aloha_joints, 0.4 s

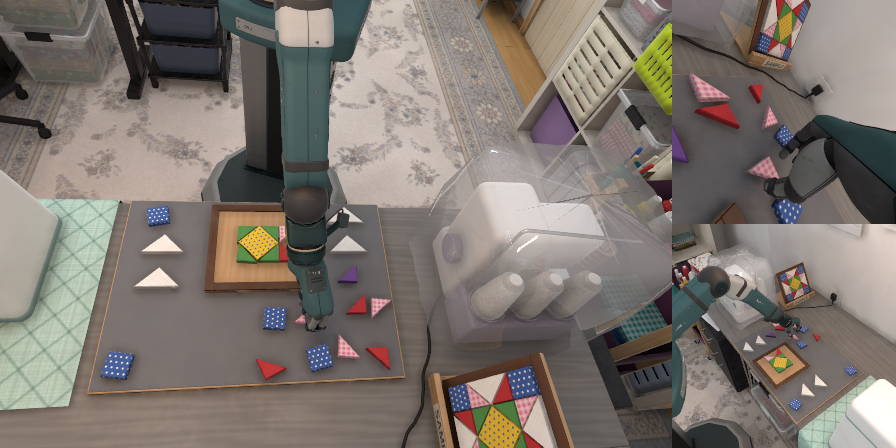R joints -23 61 86 -4 -13, 656 266 45, 7 -12 -99, 83 56 -1, 20, tips 15 22 124, 15 71 126, 7 44 74. Torso joints 642. Base. Camera 937 280 782, -56 -1 -83, -23 96 14
[-0.409, 1.059, 1.504, -0.074, -0.227, 0.21, 0.015, 0.022, 0.124, 0.015, 0.071, 0.126, 0.007, 0.044, 0.074, 0.642, 0.000, 0.000, 0.000]

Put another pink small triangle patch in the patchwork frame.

[-0.409, 1.079, 1.496, -0.091, -0.228, 0.14, 0.015, 0.028, 0.124, 0.015, 0.065, 0.126, 0.007, 0.044, 0.074, 0.641, 0.000, 0.000, 0.000]
